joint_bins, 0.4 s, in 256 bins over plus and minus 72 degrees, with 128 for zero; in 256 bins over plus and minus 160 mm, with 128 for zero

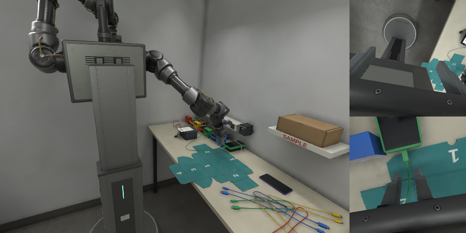R joints -55 22 63 86 -54 -36 101, -69 -708 82, 0 -31 -95, -100 2 0, 24. L joints 162 -3 -103 112 -31 57 -130, 262 -58 639, 0 0 -100, 0 -100 0, 110. Torso joints 913. Base. Camera -948 96 653, 85 -42 -32, -43 -90 3

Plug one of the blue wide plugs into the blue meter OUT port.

128 128 128 128 128 128 128 56 128 128 128 128 128 128 128 255 128 95 128 128
